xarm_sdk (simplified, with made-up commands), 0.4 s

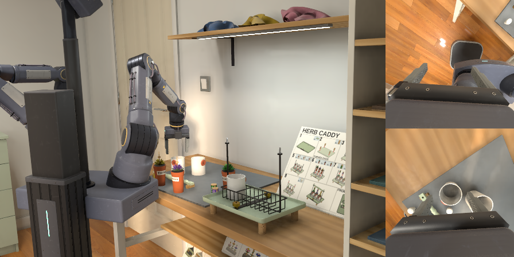R 542 -115 123, 16 12 -98, 59 -81 0, 85. L 222 270 288, 0 0 -100, 0 -100 0, 110. Base. Camera -1239 -980 564, 90 39 -17, 39 -92 -4
right.set_servo_cartesian([542.2, -114.6, 123.3, -179.9, -11.6, 35.9])
right.set_gripper_position(656)
left.set_servo_cartesian([222.1, 270.4, 287.8, -180.0, 0.1, 0.0])
left.set_gripper_position(850)
base.move(0.0, 0.0, 0.0)

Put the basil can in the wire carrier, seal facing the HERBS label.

right.set_servo_cartesian([543.2, -116.1, 118.5, -180.0, -11.9, 35.7])
left.set_servo_cartesian([221.7, 270.2, 287.9, -179.9, 0.1, 0.0])
